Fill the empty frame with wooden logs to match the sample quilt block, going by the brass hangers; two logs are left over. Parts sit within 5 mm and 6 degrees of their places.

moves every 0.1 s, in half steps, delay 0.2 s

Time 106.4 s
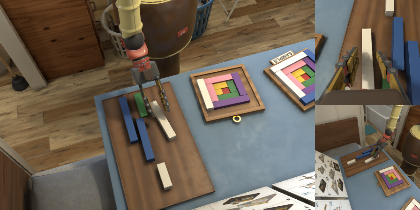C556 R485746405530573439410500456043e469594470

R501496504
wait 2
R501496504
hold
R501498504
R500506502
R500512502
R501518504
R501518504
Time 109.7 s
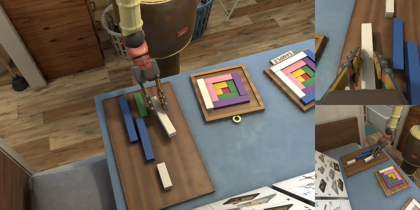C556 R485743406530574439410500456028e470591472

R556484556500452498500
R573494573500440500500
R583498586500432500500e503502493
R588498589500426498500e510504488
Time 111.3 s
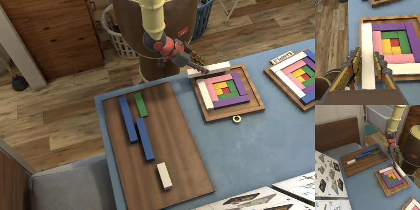C556 R530742452566573515521501402028e484589464

R500498502
hold
hold
hold
R513498506
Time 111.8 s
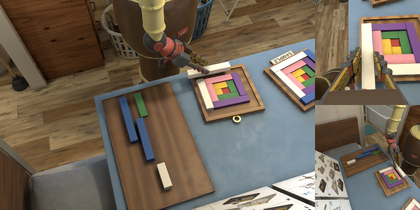C556 R530742452566573515522500402028e484590464

R528502512
R534504513
R532506511
R526512508
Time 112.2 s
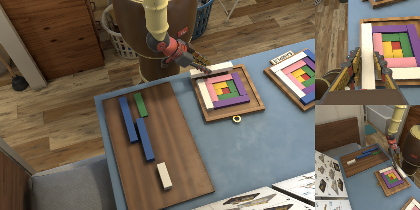C556 R534743453566573515522501402028e486590464

R517516505
R510514500
R504508497
R502506498
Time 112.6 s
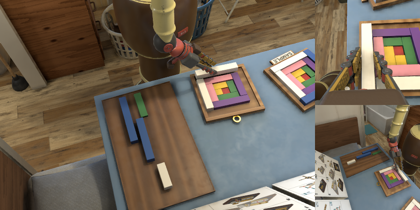C556 R539746453566573515522501402028e491593463

R500506500
R500506502
R498506502
R496506503
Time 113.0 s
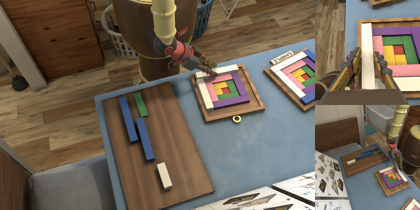C556 R539748453566573515522501402028e491595461

R494506501
R496504503
R498502502
hold
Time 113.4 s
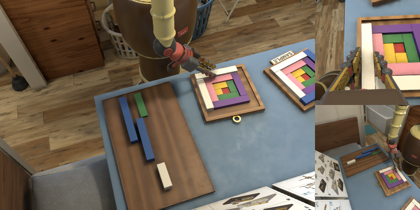C556 R538750452566573515522500402028e491597460

hold
hold
R501496504500500500512
hold
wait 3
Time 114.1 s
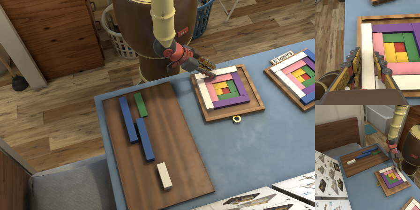C556 R538751453566573515522501402028e491597460

R498498502
hold
R500498502
R500494502
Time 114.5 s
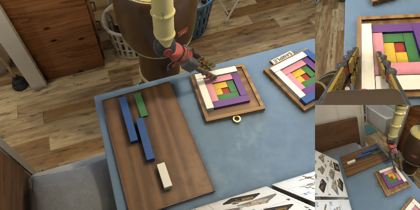C556 R538751453566573515522501402040e491597460

R500488502
R500478502
R501468504
R493460497500504500503
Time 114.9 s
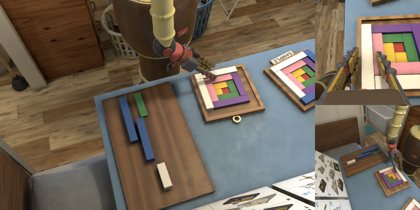C556 R538750452566573515522500402040e491596460

R483458485500512500500
R466464465500522498500
R448474442500534498500
R429484423500546498500
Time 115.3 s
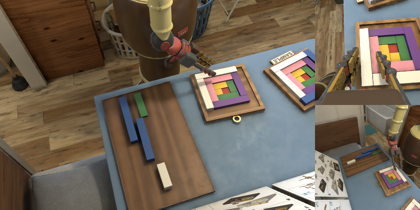C556 R536742450567573511516500401040e489590464

R414490407500556500500
R406494398500562500500
R404496394498564500500
R404498396498564500500
